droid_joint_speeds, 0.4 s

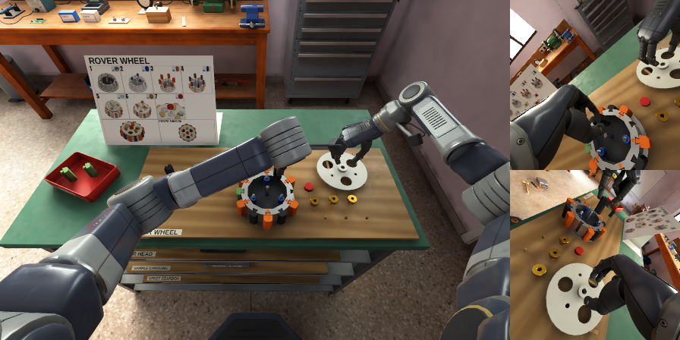R joints 38 75 -80 35 111 -86 -97, 584 -286 83, 0 1 -100, 0 100 1, 38, tips 15 20 125, 24 73 125, 6 73 125, -10 40 66, -21 39 59. L joints -2 58 -63 91 17 -101 65, 494 -63 162, 2 1 -100, -100 0 -2, 11, tips 15 -27 124, 16 -59 125, 7 -45 63, -10 -43 56, -22 -42 51. Torso joints 603. Base. Head 0 52. Camera 110 -1 637, 61 0 -79, 0 -100 0

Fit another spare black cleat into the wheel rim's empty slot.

[0.00, 0.00, 0.00, 0.00, 0.00, 0.00, 0.01, 0.61, 0.000, 0.000, 0.000, 0.000, 0.000, 0.000, 0.000, 0.000, 0.000, 0.000, 0.000, 0.000, 0.000, 0.000, 0.000, -0.36, 0.01, -0.03, -0.24, -0.09, 0.03, 0.23, 1.00, 0.000, 0.000, 0.000, 0.000, 0.000, 0.000, 0.000, 0.000, 0.000, 0.000, 0.000, 0.000, 0.000, 0.000, 0.000, 0.000, 0.000, 0.000, 0.000, 0.00, 0.00]
